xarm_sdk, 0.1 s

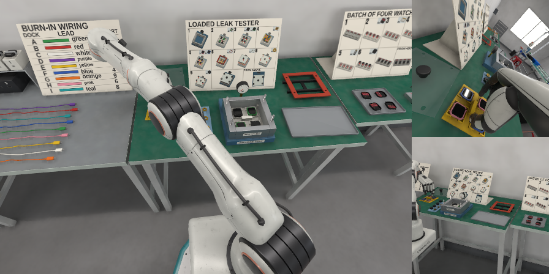R 683 280 57, -1 0 -100, -11 -99 0, 35, tips 22 27 177, 22 104 178, 9 62 106, -14 57 94, -30 56 85. Base. Head -6 54. Camera 15 151 673, 58 -6 -81, -10 -99 0
arm.set_servo_cartesian([682.7, 279.7, 57.3, 179.7, 0.4, -6.5])
arm.set_gripper_position(219)
arm.move_thumb(21.5, 26.6, 176.5)
arm.move_index(21.9, 104.3, 178.0)
arm.move_middle(8.7, 61.8, 105.7)
arm.move_ring(-14.0, 57.0, 93.8)
arm.move_little(-30.5, 56.0, 84.6)
base.move(0.0, 0.0, 0.0)
head.move(-6.0, 53.9)

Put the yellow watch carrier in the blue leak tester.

arm.set_servo_cartesian([682.2, 279.8, 53.8, 179.7, 0.4, -6.5])
arm.set_gripper_position(216)
arm.move_thumb(21.5, 26.8, 176.3)
arm.move_index(21.8, 104.6, 178.0)
arm.move_middle(8.7, 62.2, 105.7)
arm.move_ring(-14.3, 56.9, 93.9)
arm.move_little(-30.1, 56.1, 84.1)
head.move(-6.1, 53.9)
